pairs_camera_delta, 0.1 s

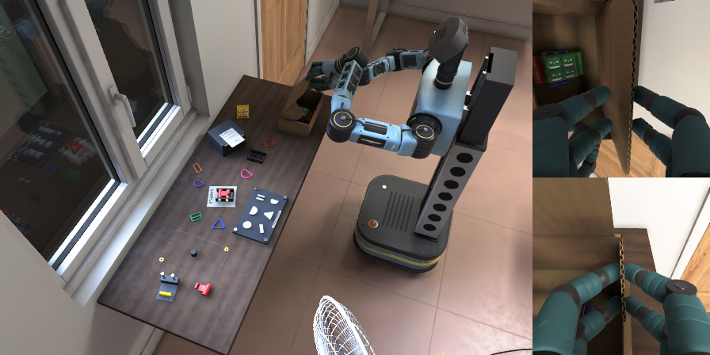R 204 -421 1964, -86 -1 51, 34 -76 56, 0, tips 19 -6 130, 19 8 131, -19 9 129, -19 -4 129. L 187 -405 1833, -70 19 69, -62 -64 -45, 17, tips 19 16 131, 19 -18 131, -19 -17 131, -19 19 131. Base. Camera 1439, -2 -61 -79

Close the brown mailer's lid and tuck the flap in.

R: position x=+0 y=+0 z=+2 rotation rx=+0.5 ry=+0.2 rz=-0.2 thumb thumb_x=+0 thumb_y=+12 thumb_z=-6 index index_x=+0 index_y=-23 index_z=-13 middle middle_x=+0 middle_y=-14 middle_z=-7 ring ring_x=+0 ring_y=+17 ring_z=-10 | L: position x=+0 y=+0 z=+0 rotation rx=+0.0 ry=+0.0 rz=+0.2 grip=-8 thumb thumb_x=+0 thumb_y=-5 thumb_z=+0 index index_x=+0 index_y=+4 index_z=+0 middle middle_x=+0 middle_y=+5 middle_z=+0 ring ring_x=+0 ring_y=-4 ring_z=+0 | base forward=+0 left=+0 turn_left=+0.0
